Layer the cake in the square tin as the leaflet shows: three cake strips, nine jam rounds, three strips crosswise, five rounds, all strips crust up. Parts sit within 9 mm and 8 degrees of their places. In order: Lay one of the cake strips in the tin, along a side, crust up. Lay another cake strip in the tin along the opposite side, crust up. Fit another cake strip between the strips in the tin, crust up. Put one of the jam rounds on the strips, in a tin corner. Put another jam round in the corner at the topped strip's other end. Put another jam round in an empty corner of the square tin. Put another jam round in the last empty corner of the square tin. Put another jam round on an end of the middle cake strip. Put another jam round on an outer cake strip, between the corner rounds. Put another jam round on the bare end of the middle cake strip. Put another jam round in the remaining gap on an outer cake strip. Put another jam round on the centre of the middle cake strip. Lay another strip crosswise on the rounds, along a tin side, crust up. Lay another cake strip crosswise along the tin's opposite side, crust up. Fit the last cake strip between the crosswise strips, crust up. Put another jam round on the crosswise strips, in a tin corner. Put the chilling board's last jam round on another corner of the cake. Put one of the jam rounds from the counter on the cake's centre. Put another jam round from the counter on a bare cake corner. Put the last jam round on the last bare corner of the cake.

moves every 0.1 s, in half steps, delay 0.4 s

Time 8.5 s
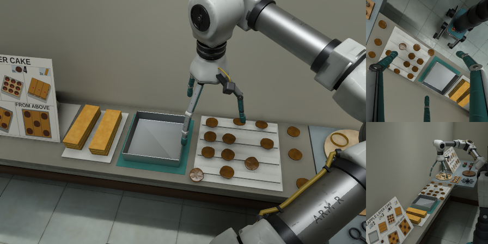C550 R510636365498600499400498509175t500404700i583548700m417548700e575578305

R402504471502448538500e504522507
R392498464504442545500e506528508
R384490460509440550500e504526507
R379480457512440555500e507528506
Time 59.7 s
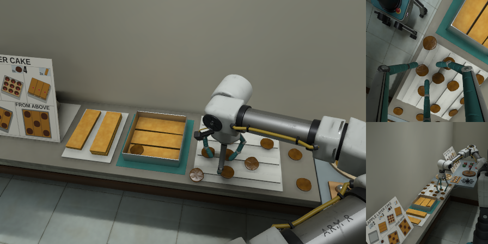C550 R527687362499600500517501599058t500465699i531518699m469517699e585593294

hold
hold
hold
hold
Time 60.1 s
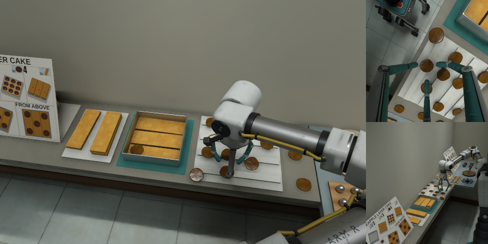C550 R531690360501600500515500599058t500465699i531518699m469517699e587596291

hold
R498498501
hold
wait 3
R497514497
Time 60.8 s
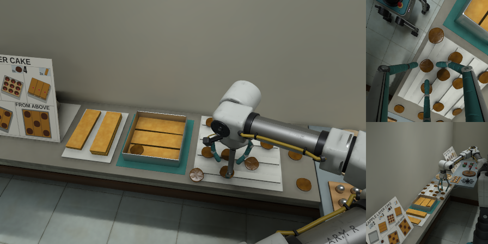C550 R531690360501600500516500599058t500465699i531518699m469517699e587597291

R497530497
R497540497
R499538498
R499528498e502522501
R499516498t500502500i498499500m502499500e506520493
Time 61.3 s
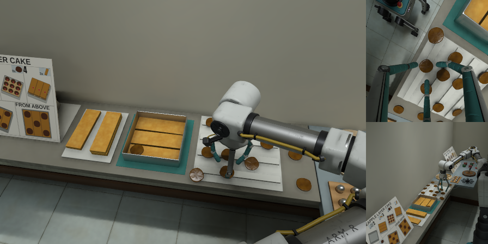C550 R531691360501600500516500599058t500465699i531518699m469517699e587597291

R498506499i496498500m504498500e506518493
R499500502t500504499i495497499m506497499e503512497
Rt500503500i497498500m503498500e500502500
R499496504t500501500i498499500m502499500
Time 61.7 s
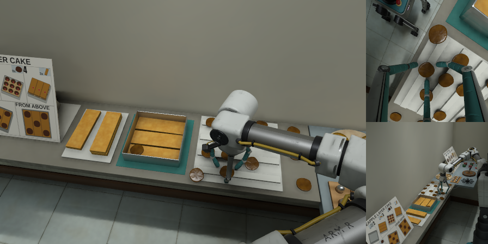C550 R531698360501600499515501599058t500465699i531518699m469517699e587600293

Rt500503500i496498499m504498499
R498496499t500501501i499500501m501499501
Rt500503501i498499501m502499501
R499492498t500502500i497498500m503498500
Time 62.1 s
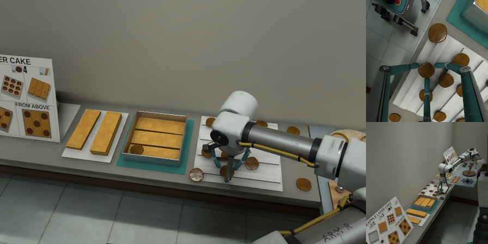C550 R531699361501600499516500599048t500469699i526515699m474515699e587602293

R497488497t500503499i496497499m504497499
R496482499t500505498i494496498m507496498
Rt500505499
hold
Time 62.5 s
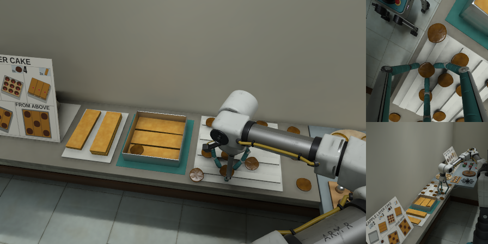C550 R531698361501600500516500599045t500470700i525515700m476514700e587601293

R499496498i494497499
hold
hold
R489480501500496500500
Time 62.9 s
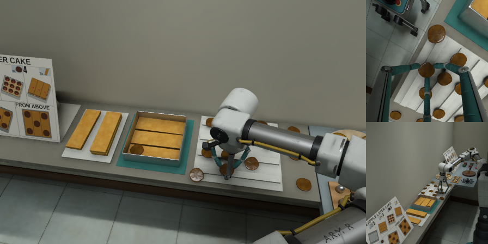C550 R531696361501600500516500599042t500471699i524514699m477513699e587601293

R478464504498490499500
R455454515496480499500
R434458521497470497500
R420464528495464496500
R415470529494460498500e449468579
